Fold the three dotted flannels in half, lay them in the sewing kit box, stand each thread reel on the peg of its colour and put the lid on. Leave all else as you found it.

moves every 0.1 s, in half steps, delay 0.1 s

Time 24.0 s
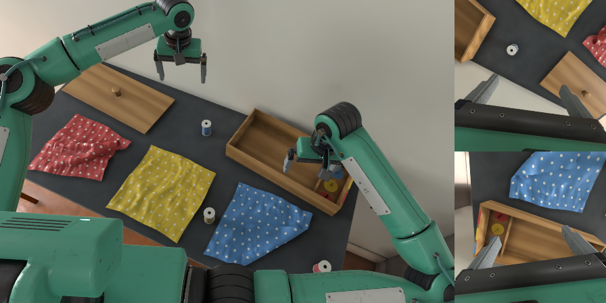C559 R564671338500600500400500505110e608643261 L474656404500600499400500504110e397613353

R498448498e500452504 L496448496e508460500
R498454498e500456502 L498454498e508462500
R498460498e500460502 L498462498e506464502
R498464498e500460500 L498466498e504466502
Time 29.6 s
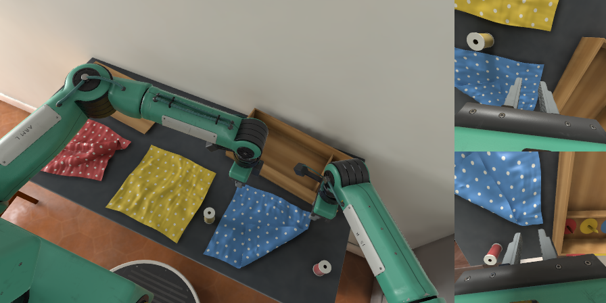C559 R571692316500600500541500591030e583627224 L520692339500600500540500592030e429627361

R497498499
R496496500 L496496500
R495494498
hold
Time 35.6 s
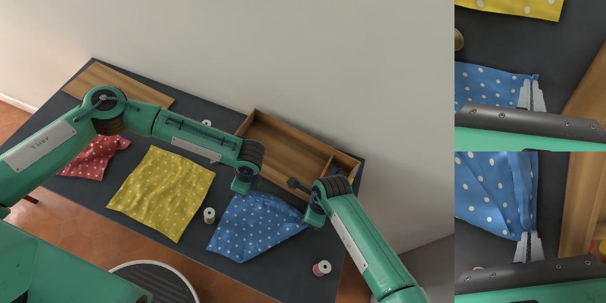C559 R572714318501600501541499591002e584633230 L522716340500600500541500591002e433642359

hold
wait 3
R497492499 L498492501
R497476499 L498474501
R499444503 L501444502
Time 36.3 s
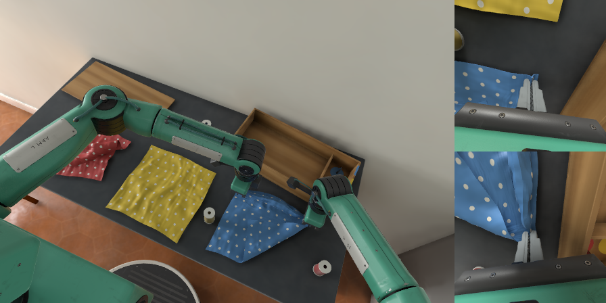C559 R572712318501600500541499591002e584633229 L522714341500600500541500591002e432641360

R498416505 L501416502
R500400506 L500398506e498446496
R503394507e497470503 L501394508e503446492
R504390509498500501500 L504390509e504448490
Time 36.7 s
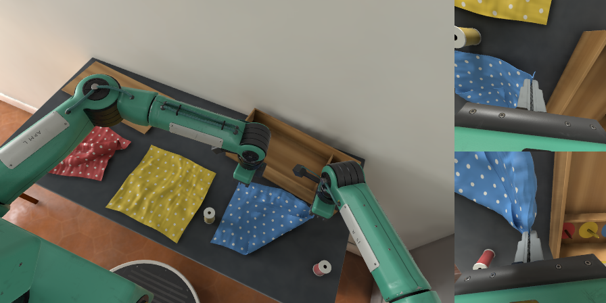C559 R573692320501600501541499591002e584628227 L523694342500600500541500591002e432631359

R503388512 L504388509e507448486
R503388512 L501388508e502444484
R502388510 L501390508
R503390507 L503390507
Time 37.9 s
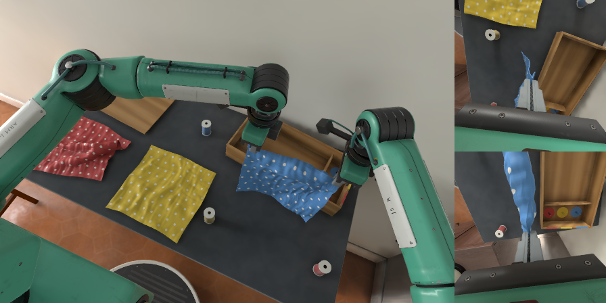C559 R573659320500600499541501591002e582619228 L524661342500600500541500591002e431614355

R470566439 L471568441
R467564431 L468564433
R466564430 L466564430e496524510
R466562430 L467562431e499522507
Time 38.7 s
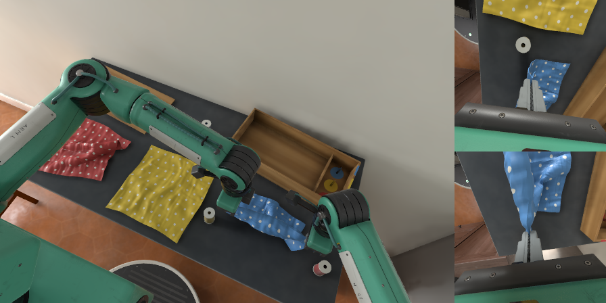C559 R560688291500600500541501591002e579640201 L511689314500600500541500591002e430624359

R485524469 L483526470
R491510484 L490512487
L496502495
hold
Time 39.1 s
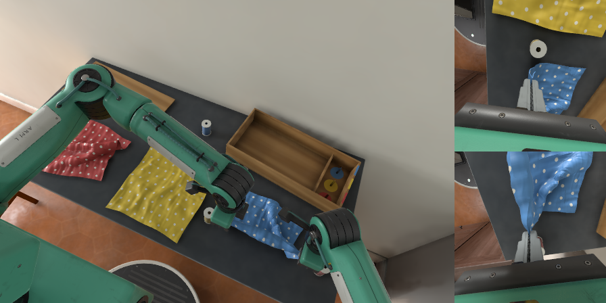C559 R558691287500600500541501591002e578643197 L509693310500600500541500591002e431626359

R498498501
hold
R498500501 L499500503
R498506512500504500500 L501506519500502500500
R499512529500506500500 L505514539500506500500
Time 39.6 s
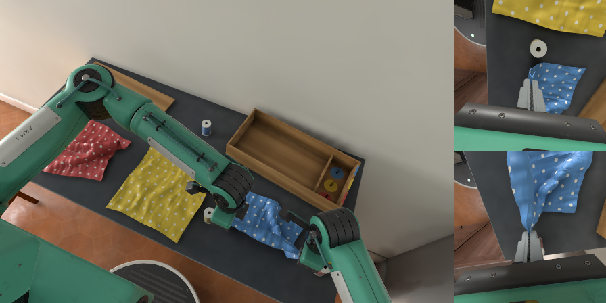C559 R559692288500600500542501591002e578643198 L509693310500600500542500591002e431627360

R500522548500510500500 L511522563499510498500
R504532561502512499500 L515530578501512497500e485524515
R509540563502510499500e518466564 L519540581502510499500e492522508
R516544558502506499500 L523544571502506499500
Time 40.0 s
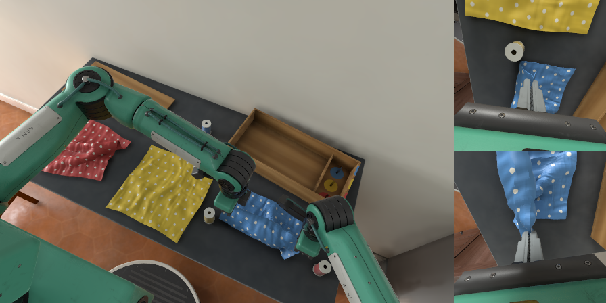C559 R560698299499600500548501588002e582636211 L512699325500600499548500588002e428631362

R524548553502504499500 L526548558
R524552546e509498557 L524552546
R514548529 L514548529
R505538511 L505540513
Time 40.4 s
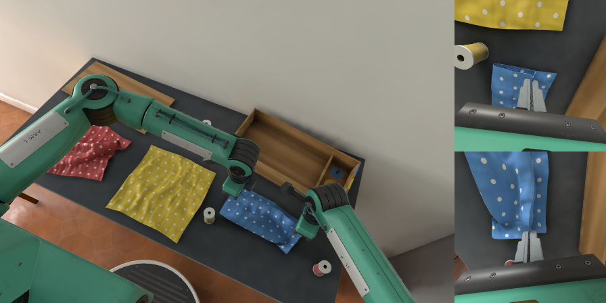C559 R565709310500600500550501586002e584634222 L518711337500600500549500587002e429639362

R500524500 L499526503
R497514499500500500513 L497512499500502500513
R498514501500500500500
R498500501500500500524 L498502501500500500524
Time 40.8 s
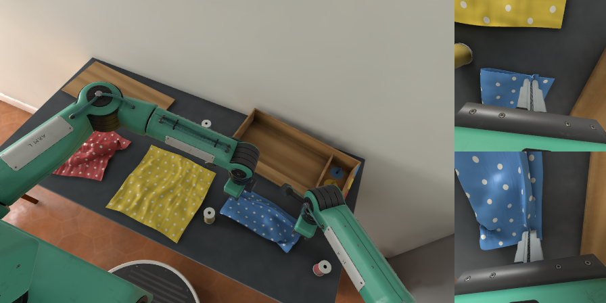C559 R565714311500600500550500587015e584635223 L518716338500600500550500587015e430642361

L497502499
hold
hold
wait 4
R497488499 L497488499
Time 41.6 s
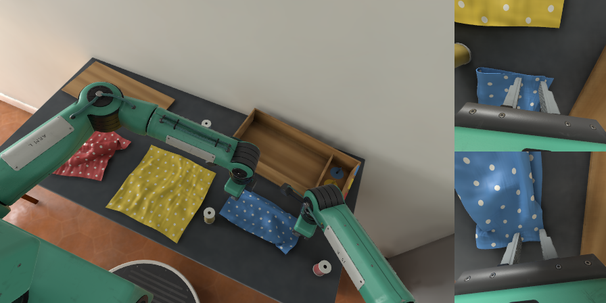C559 R565714311500600500550500586032e584635223 L519716338500600500550500587032e430642362

R494472502 L492474501
R480452510 L477454507e479468513
R460438519501498497500e501480523 L458440518500498500500
R438440532501496497500e501470549 L434442530500496500500
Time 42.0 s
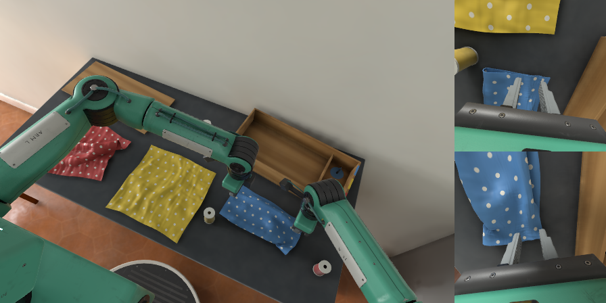C559 R561705313500600500550500587033e584633225 L514707340500600500550500587032e425635365

R423452543500496500500e500462567 L417452539
R412470549 L406470544500496500500
R409480553500496500500 L403480547
R407488552500494500500 L401486548498496501500
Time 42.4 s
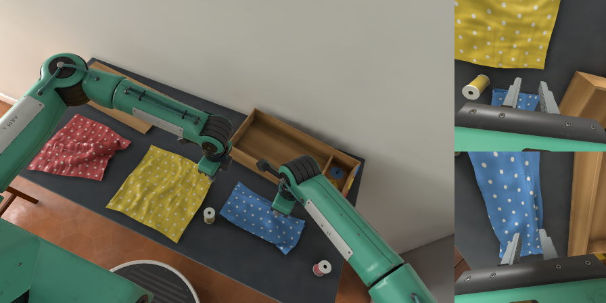C559 R546698323500600500548500588033e584627237 L498700348501600500547499588032e411630372

R407490552 L400490546498496501500
R405492553500496500500e474474604 L398492547501496502500e400492524
R405490553500496500500e468474604 L398492547501496502500e397488517
R405490553500496500500e462480600 L398492547500496500500e398494514
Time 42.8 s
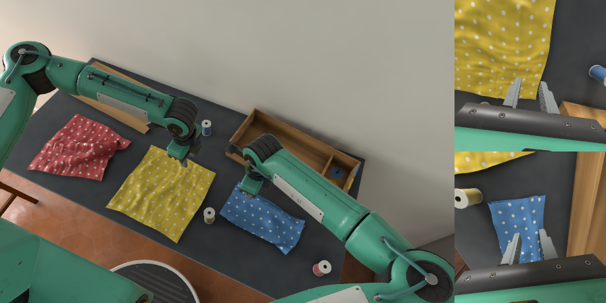C559 R523696336501600500544500590033e578620264 L473698360500600500544500590032e383628380

R405492553501496502500e456486598 L399492549500496500500e399498507
R409492551501496502500e452488594 L403492547501496502500e400498500
R417492545502496499500e452492583 L411492541499496503500e410500496
R438492534502496499500e461496562 L432494530
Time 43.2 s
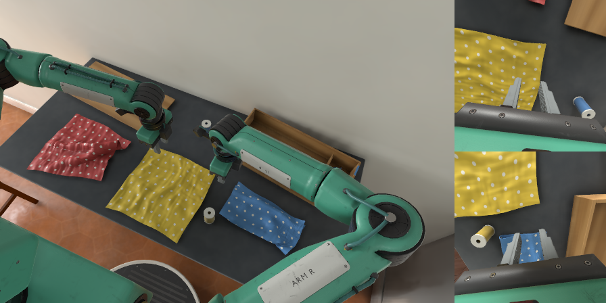C559 R503695348501600500542500591033e567617285 L452697371500600500542500591032e361627380

R461496521e473498539 L458496518500498500500
R482498510 L482496508
hold
hold
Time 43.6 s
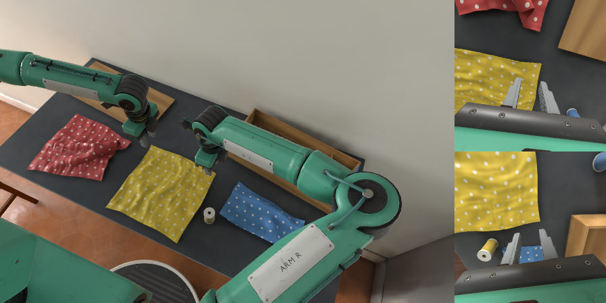C559 R498694351501600500541499591033e564616290 L446696374500600500541500591032e354627380

hold
hold
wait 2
R501498497 L501500497
hold
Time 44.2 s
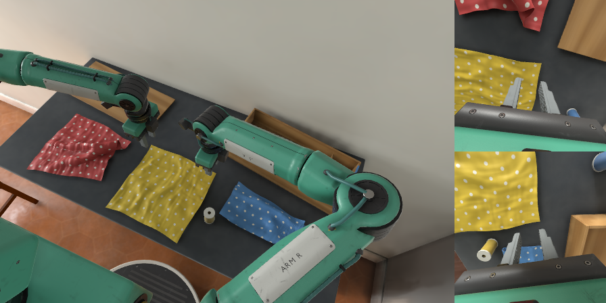C559 R498694351500600500541499591033e564616290 L447696374500600500541500591032e355627380

hold
hold
R493522499 L497520499
R489546500 L497544499
R490564502 L497562499
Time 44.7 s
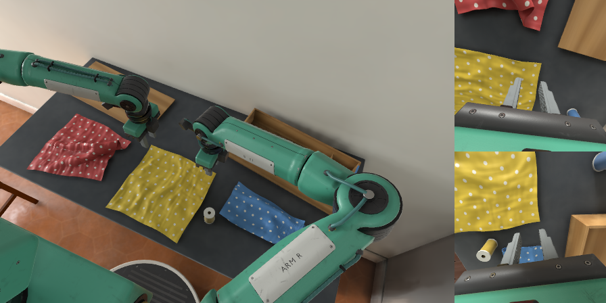C559 R497698351500600500541500591033e563619291 L447700373500600500541500591032e355630380

R490568502 L497568499
R493560499 L497560499e508528503
R497546497501498502500 L499546498
R501530497 L499528498
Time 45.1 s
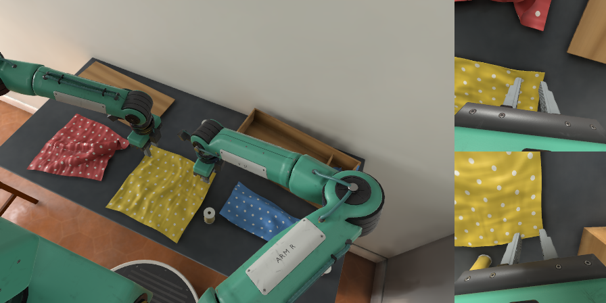C559 R496712352500600500541500591033e563626295 L446713374500600500541500591032e356636381

R501514497500500500500 L499514498
R499506498 L499506498
hold
hold
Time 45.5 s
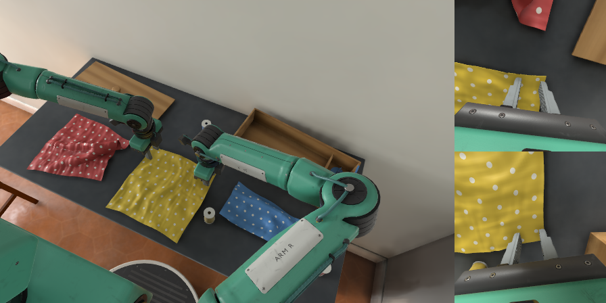C559 R496714351500600501540499592033e563627295 L446716374500600500541500591032e356637381

R499504498500500500493 L499504498501500502494
L499504498499500503500
R499504498500500500493 L499506498498500501490
hold
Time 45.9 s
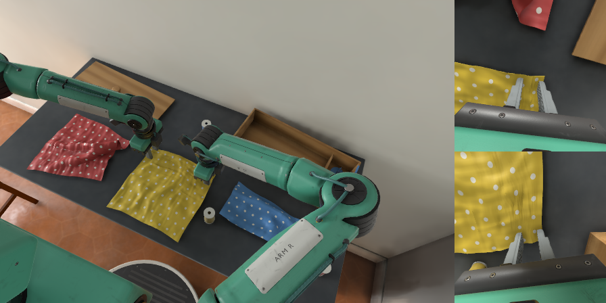C559 R496714351500600501540499592019e562627295 L446716374499600499541501591021e357637381

R499506498500500500492 L498504496500498500490
hold
R499504498500500500496 L498506496500500500496
hold
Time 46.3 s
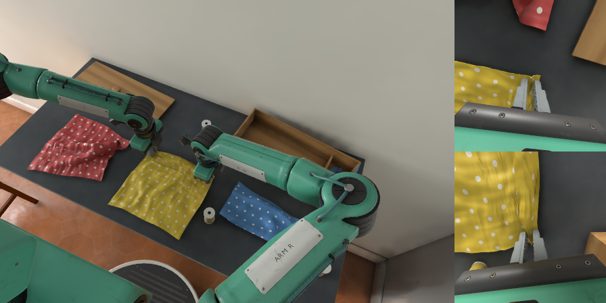C559 R496714352501600501540499592005e562627295 L446716374500600500540500592004e357637381

R499504498500500500495 L499506498498500501495
R499506498
L499504498500502500500
hold
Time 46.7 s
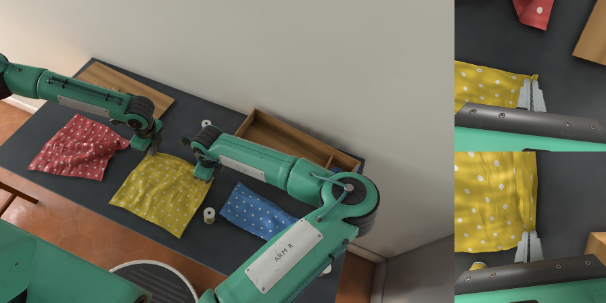C559 R496714352501600501540499592002e562627295 L446716374499600499540501592002e357638381

hold
hold
R500492500 L499492498
R500476500 L499476498
R501446502 L502446499
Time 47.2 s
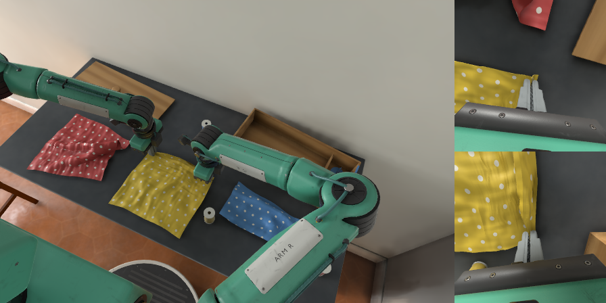C559 R496713352501600501540499592002e563626295 L446715374500600499541501591002e356637381

R502420504500500500500 L503420501
R500404506 L503404503e500454496
R502396510 L503398507e500448494
R505392511 L504392509e503448492
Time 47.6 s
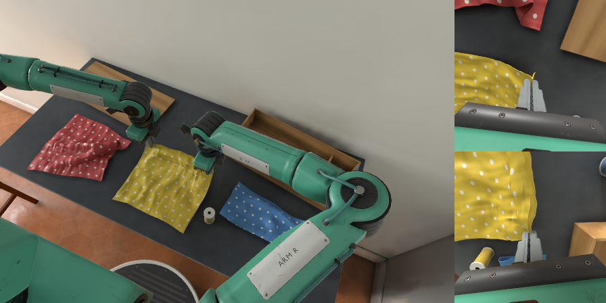C559 R496696353500600501540499592002e563617291 L447698375500600499541501591002e355627380

R506392508 L503392507e501450491
R506390508498500501500 L503390507e502452490
R504390509 L503390507e509454490
R502394510 L503394507e509456490
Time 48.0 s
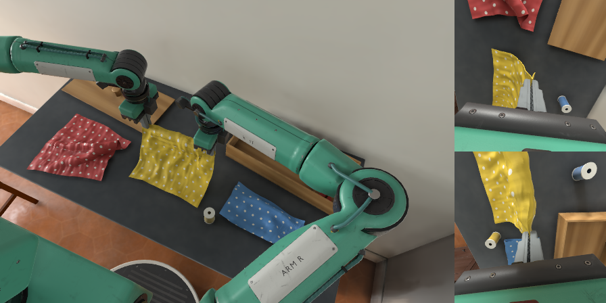C559 R498672355500600500540500592002e561607288 L448674377500600499541501591002e355616377

R504402509 L502402506e511458489
R502432504 L501432502
R497472493 L498472494
R492518480 L492518482
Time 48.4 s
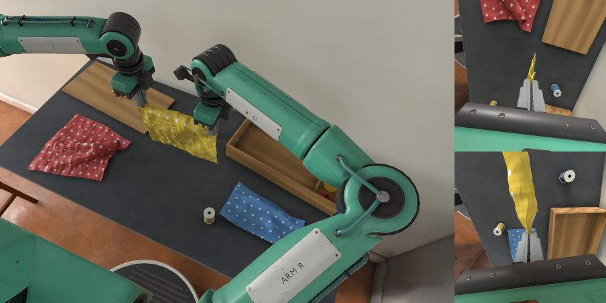C559 R498654357500600500540500592002e560601287 L449656378500600499541501591002e356609376

R485552465 L485552465
R477566451e513518495 L477568451
R472566438e512516493 L472568438
R469564431e512518493 L470564432
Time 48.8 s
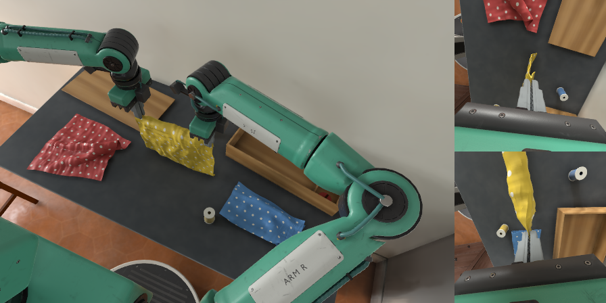C559 R494665349500600500540500591002e562604285 L445667370500600499541501591002e352614377

R468562429498502501500 L469562431500500500500
R471560430 L470562432e488520503
R471562430 L470564432
R470558432 L470560434
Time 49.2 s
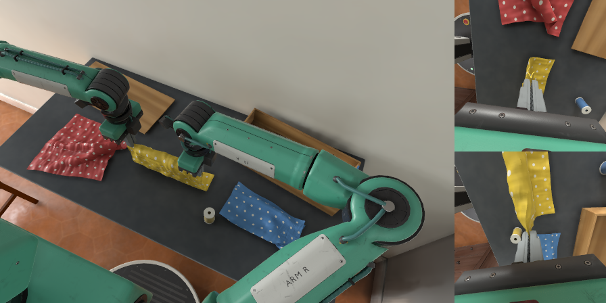C559 R488679334500600500541500591002e564608284 L439681355500600500540500591002e349619377

R472554438 L472554438
R480540452 L478540453
R487524469 L488526470
R493512483 L494512485
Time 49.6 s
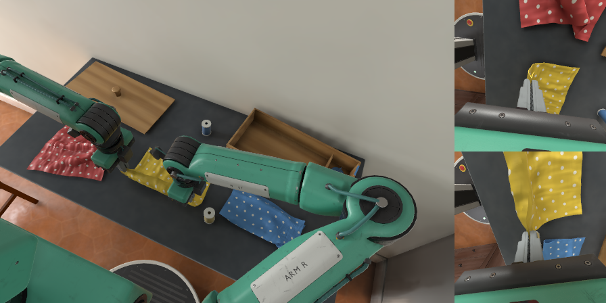C559 R483690322500600500541500591002e565612286 L433692344500600500541501591002e349624378

hold
hold
hold
hold
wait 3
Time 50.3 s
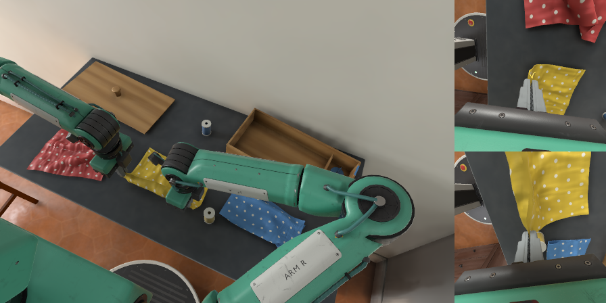C559 R482691321500600500541501591002e565612286 L433693343499600499540501591002e349624378

R507506517500498500500e499502503 L506506515
R515514537e502506504 L516514534502498499500
R525524561502496499500 L525522555e506510504
R533532575502496499500 L531528569502496499500e509512505
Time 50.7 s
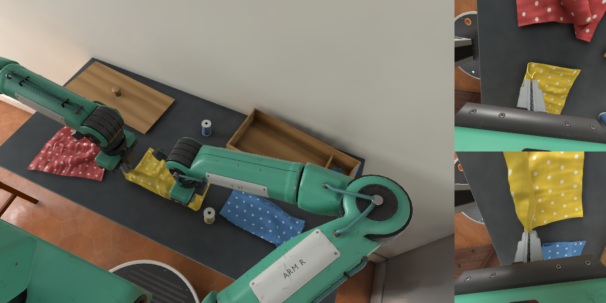C559 R486694329500600500540500592002e564614288 L436696350500600500540500592002e349626379

R534538577502496499500 L533536573
R530544572 L531542569
R524550564 L526548563
R522552552 L522552552
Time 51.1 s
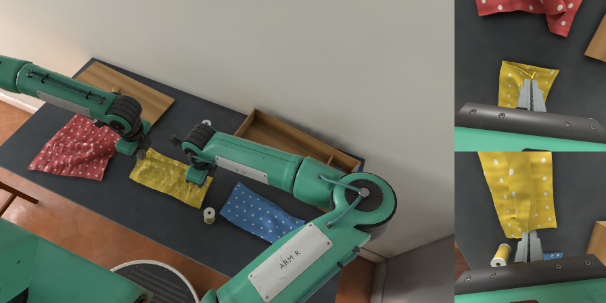C559 R493704345500600500538500592002e563621292 L443706366499600500538500592002e353631380

R514548533 L514550533
R506542515 L506542515
R502528504 L502528504e505512502
R499514498500500500513 L501514497499498498513
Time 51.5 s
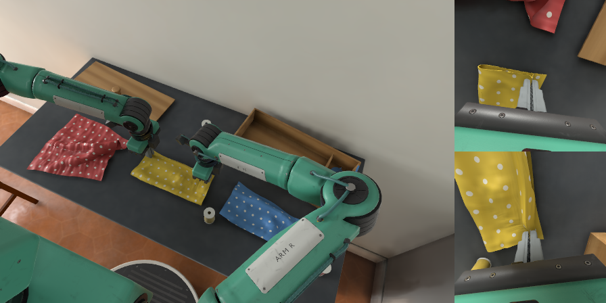C559 R495713351500600500538500593002e562627295 L445715371500600500538500592002e356636381

hold
R499502498500498500528 L499502498500500500530
hold
hold
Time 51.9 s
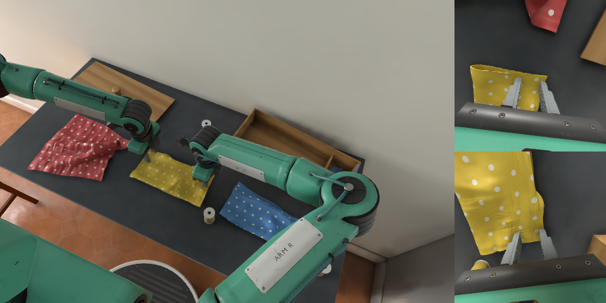C559 R495714350500600500537500593032e562627295 L445716371500600500538500593032e356637381

hold
R499500498500502500500
hold
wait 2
R497488499 L497488499
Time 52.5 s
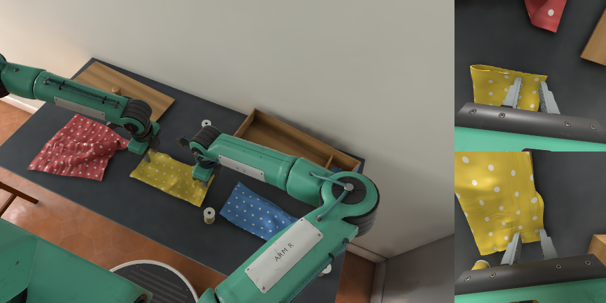C559 R495714350500600500538500593033e562627295 L445716371500600500538500593032e356637381

R494472500e494482502 L493472499
R478454500500498500500 L476454495500498500500
R458442498500496500500 L455440491500496500500
R434444497500494500500 L429444491502496499500
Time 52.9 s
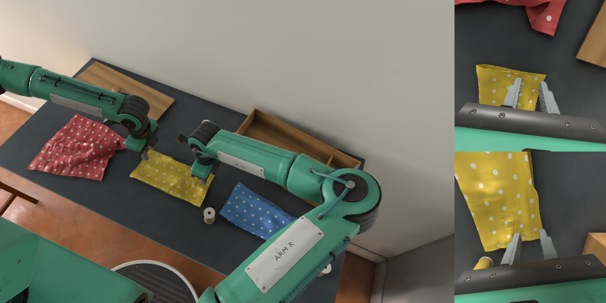C559 R492707351500600500537500593033e560622297 L442709370500600500537500593032e349632379

R416454500502492499500 L407456489500494500500e406478472
R403470501500492500500 L397472487500492500500e398486464
R397480502500492500500 L392482486500492500500e393498456
R397488502500492500500 L391488487498492501500e392506448
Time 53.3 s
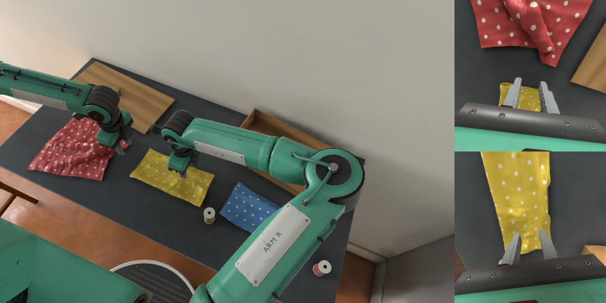C559 R473699351500600500532500595033e548618308 L422700368501600501532499595032e327629371

R398492499500492500500 L388492486499492503500e395512440
R398492499501492502500 L390492485501490502500e390514429
R398492499501492502500 L392492486500490500500e397518419
R399492501501492502500 L392494486501492502500
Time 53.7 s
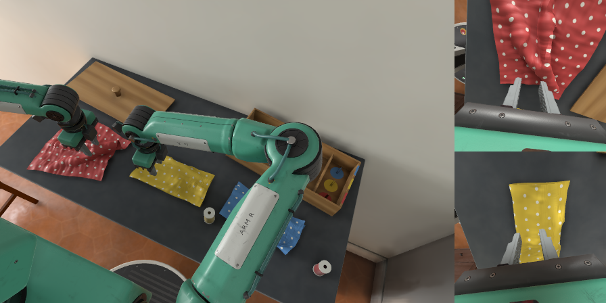C559 R453697351500600500526500596033e535617317 L400699366501600500527500596032e308631360

R399494501501492502500 L391494487501492502500
R400494500500492500500e409500536 L390492485499492503500
R400492500500492500500 L392492484499492503500
R402492499503492501500 L399492486500492500500
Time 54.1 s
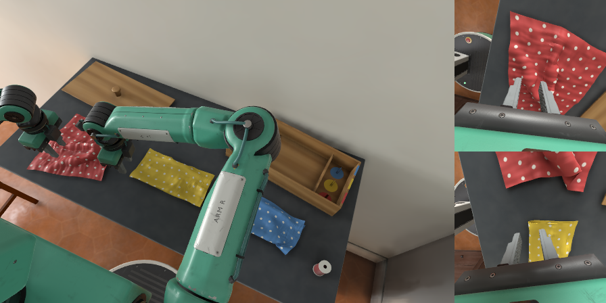C559 R427696352500600500520500598033e511617327 L373698363500600500520500598032e282639331

R410494498503492501500 L406492487500492500500
R433494500501494502500 L429494491501494502500
R459496500501496502500 L456496492
R485498500 L481496497501498502500
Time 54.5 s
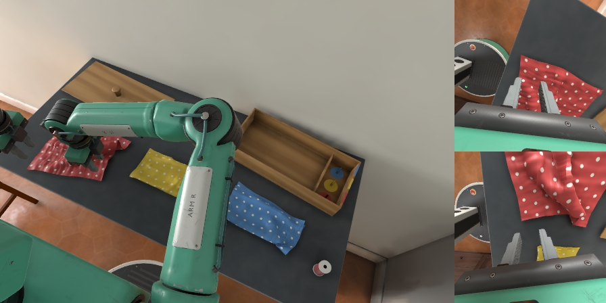C559 R409695352500600500515500599033e497618330 L354697361501600500515500599032e274645312

R497498499
hold
hold
R498520501 L502522499
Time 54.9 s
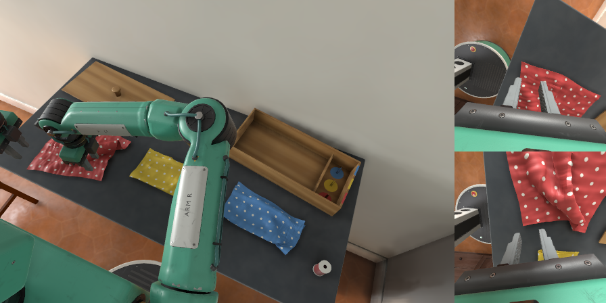C559 R408695353500600500514500599033e496618331 L353696361500600500514500599032e274645312

R497544503500498500500 L504546500498498501500
R496562506 L507562501
R495568504500498500500 L509568501
R498560501 L506560498500500500500
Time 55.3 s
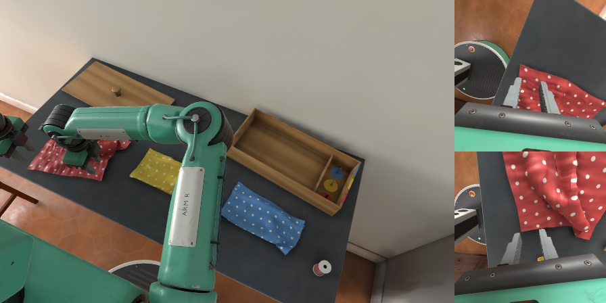C559 R407705354500600500513500599033e494626332 L353707361500600499513501599032e275644314

R501546497 L501544497
R501528497 L501526497
R501514497 L501514497
R501504497
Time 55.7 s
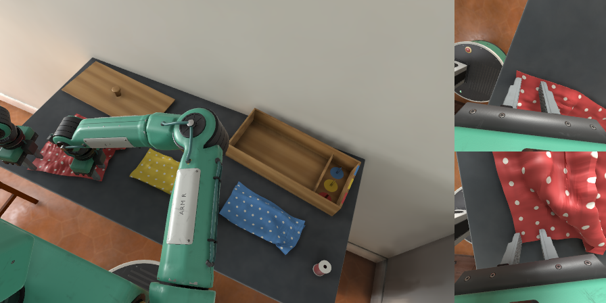C559 R407714354500600500513500599033e493630333 L354716361499600499513501599032e275644316

R501502497500500500497
R501502497500500500509
hold
hold
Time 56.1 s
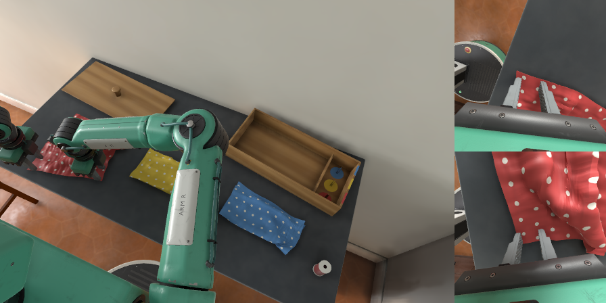C559 R407714354500600501513499599032e492630333 L354716361499600499513501599032e275644316

hold
hold
R501504497500500500494 L503506497499498498494
L503504497
R501504497500500500493 L501502497500500500492
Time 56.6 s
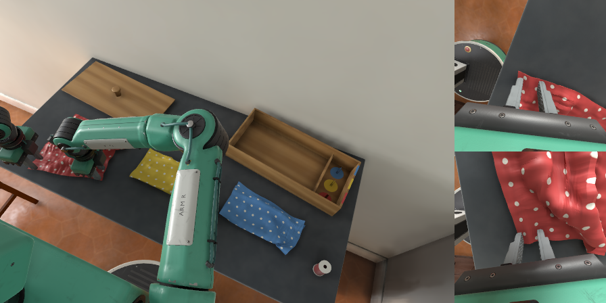C559 R407714354500600501513499599026e492630333 L354716361500600499513501599026e275644316

hold
R501504497500500500492 L501502497498500501493
hold
R501504497500500500496 L501504497500500500495
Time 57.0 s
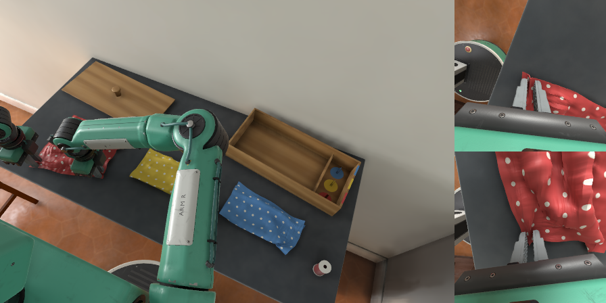C559 R407714354500600501513499599011e492630333 L354716361499600499513501599011e275644316

hold
R501504497500500500495 L501504497500500500495
hold
hold
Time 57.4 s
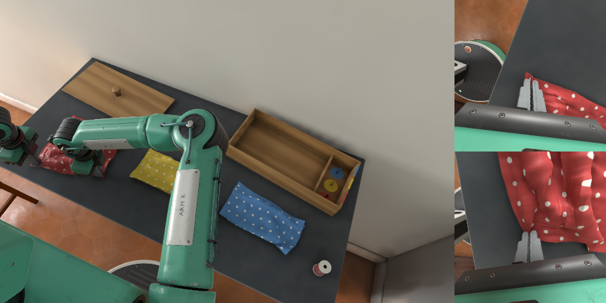C559 R407714354500600501513499599002e492630333 L354716361499600499513501599002e275644316

L501502497
R502506499
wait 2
R501492497 L501490497
R500476496 L500474496
R500446494500502500500 L502446495500502500500
R500420489500504500500 L502422495500504500500
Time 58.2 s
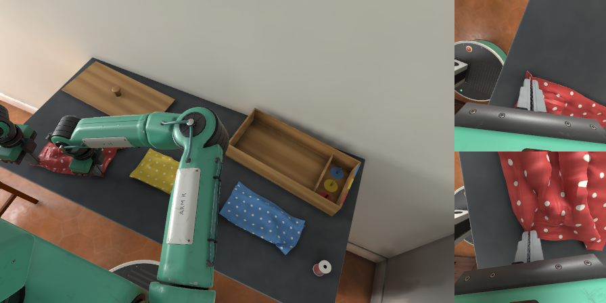C559 R407709354500600501513499599002e493627332 L354710361500600499513501599002e275644315

R499404483498508501500 L503406497500508500500
R499396481497512499500 L504398500500512500500
R499392481499514498500 L505392502500514500500
R498392479500514500500 L506390504500516500500
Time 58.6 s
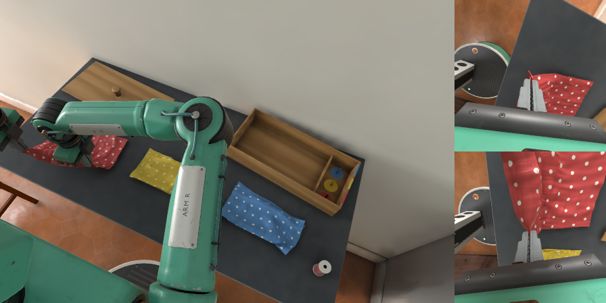C559 R406687351500600501521499598002e495614330 L355689362500600499521501598002e275643315

R498392479498516501500 L506392504500516500500
R500392478498516501500 L506390504500516500500
R500392478499516498500 L506392504500516500500
R500400480499514498500 L507398506500516500500
